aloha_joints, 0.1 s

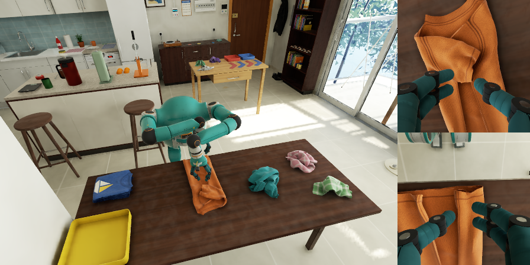R joints 133 31 -75 112 102 -85 18, 343 88 74, 0 6 -100, -3 100 6, 22, tips 0 -20 145, 12 19 146, -12 19 146. L joints 133 40 -81 77 -88 95 -42, 598 31 112, 17 12 -98, -28 -95 -17, 27, tips 0 23 145, 12 -21 147, -12 -21 146. Torso joints 313. Base. Camera 1355 -108 959, -81 14 -58, 20 98 -5
[2.325, 0.699, -1.410, 1.348, -1.528, 1.658, -0.725, 0.21, 0.000, 0.023, 0.145, 0.012, -0.021, 0.147, -0.012, -0.021, 0.146, 2.323, 0.547, -1.308, 1.951, 1.778, -1.485, 0.315, 0.17, 0.000, -0.020, 0.145, 0.012, 0.019, 0.146, -0.012, 0.019, 0.146, 0.313, 0.000, 0.000, 0.000]

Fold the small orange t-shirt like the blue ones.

[2.329, 0.722, -1.391, 1.360, -1.512, 1.655, -0.683, 0.21, 0.000, 0.023, 0.145, 0.012, -0.021, 0.147, -0.012, -0.022, 0.146, 2.382, 0.448, -1.336, 1.826, 1.844, -1.593, 0.292, 0.18, 0.000, -0.020, 0.145, 0.012, 0.019, 0.146, -0.012, 0.020, 0.146, 0.313, 0.000, 0.000, 0.000]
